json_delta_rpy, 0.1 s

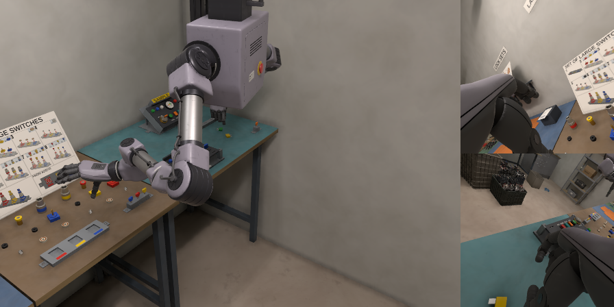R 214 -500 96, -9 -5 -100, -22 98 -3, 22, tips 16 20 109, 23 72 110, 5 44 75, -11 40 66, -27 38 59. L 378 373 228, 60 22 -77, -72 -26 -64, 96, tips 15 12 123, 26 -105 124, 5 -106 125, -16 -106 122, -40 -102 103. Base. Camera -461 1251 981, 30 -82 -49, -94 -35 1

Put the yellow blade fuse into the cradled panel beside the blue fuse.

{"right": {"position": {"x": -0.9, "y": -7.7, "z": -6.1}, "rotation": {"roll": -1.5, "pitch": 3.0, "yaw": 2.1}}}
